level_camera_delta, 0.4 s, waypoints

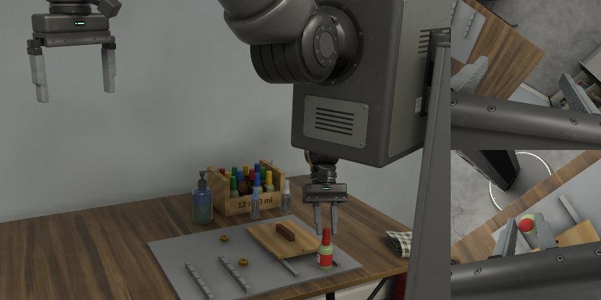R 265 573 1155, 1 86 -50, -100 0 -2, 29. L -242 141 795, 0 100 0, -69 0 -72, 110. Base. Camera 1441, 0 29 96, 100 0 0

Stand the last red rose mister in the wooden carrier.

R500508500500500500500 L500500500 B500500500
